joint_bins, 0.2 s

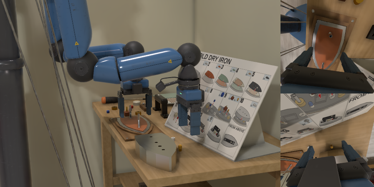R joints 14 -1 102 0 -101 -14, 420 -300 872, 0 0 -100, 0 -100 0, 94. L joints -43 -4 102 0 -98 -45, 321 -14 855, -1 0 -100, 100 2 -1, 91. Torso joints 772. Base. Camera -77 -1615 1296, 25 94 -22, 97 -26 -3

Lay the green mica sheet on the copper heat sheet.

128 128 128 128 128 128 255 146 127 144 128 112 131 247 128 128 128 128
